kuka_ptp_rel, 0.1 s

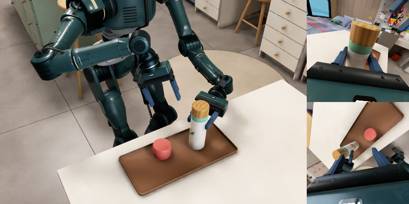R joints 81 58 -68 109 -102 84 100, 508 -249 1046, 38 13 -92, -71 -60 -38, 82. L joints 42 -13 -18 50 -98 55 -81, 591 -161 942, 22 -97 -12, -97 -23 0, 57. Torso joints 405. Camera 1087 -842 1754, -55 52 -66, 69 72 -1

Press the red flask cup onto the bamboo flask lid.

R: PTP_REL {A1 -3.80, A2 5.15, A3 -0.91, A4 3.98, A5 -3.51, A6 -7.38, A7 -8.74}
R: GRIP(84.9)
L: GRIP(46.7)
